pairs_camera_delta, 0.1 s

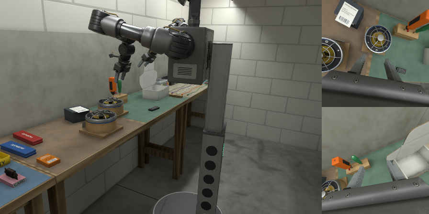R -146 -330 1841, -58 53 61, 61 -21 76, 64. L -260 -173 1465, -31 77 56, 49 -38 79, 54. Base. Camera 531, 3 -96 -29

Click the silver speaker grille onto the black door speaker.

R: position x=+0 y=+0 z=+0 | L: position x=+3 y=-2 z=-3 rotation rx=-0.1 ry=+0.2 rz=-0.8 | base forward=+0 left=+0 turn_left=+0.0
